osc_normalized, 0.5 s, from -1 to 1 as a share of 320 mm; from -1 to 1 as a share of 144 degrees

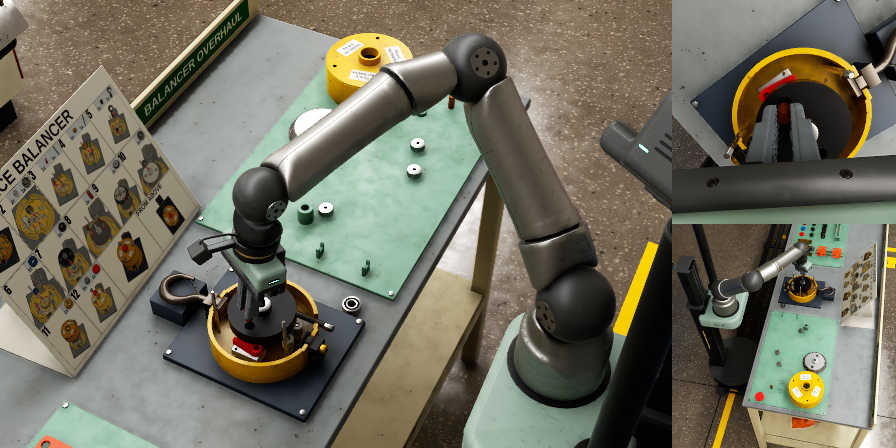R 487 199 1062, 9 15 -98, 85 -53 0, 11. Camera -28 951 2236, 29 -60 -74, -91 -42 -1

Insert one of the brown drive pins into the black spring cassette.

[-0.002, -0.001, -0.050, 0.000, 0.000, 0.000, 1.00]
